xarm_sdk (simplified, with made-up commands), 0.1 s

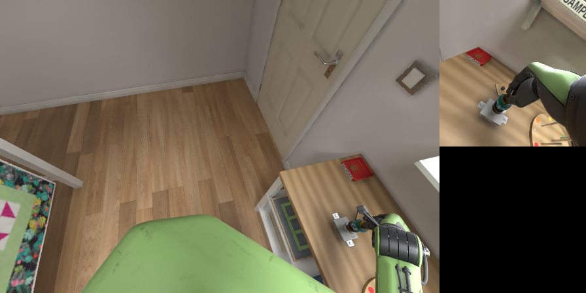R 427 -351 154, 11 1 -99, 74 -66 8, 3, tips 15 38 125, 24 55 126, 7 57 126, -10 40 67. Base. Camera 108 33 789, 44 26 -86, 51 -86 0
arm.set_servo_cartesian([426.7, -350.6, 154.2, 175.7, -4.6, 48.5])
arm.set_gripper_position(26)
arm.move_thumb(14.7, 38.0, 124.6)
arm.move_index(24.0, 55.4, 125.7)
arm.move_middle(6.9, 56.6, 125.7)
arm.move_ring(-9.9, 40.3, 66.6)
base.move(0.0, 0.0, 0.0)

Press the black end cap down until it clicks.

arm.set_servo_cartesian([426.7, -350.8, 151.1, 175.7, -4.7, 48.5])
arm.set_gripper_position(18)
arm.move_thumb(14.9, 38.5, 124.5)
arm.move_index(24.0, 55.3, 125.7)
arm.move_middle(7.1, 54.5, 125.4)
arm.move_ring(-9.9, 39.8, 66.4)
base.move(-0.1, 0.0, 0.0)
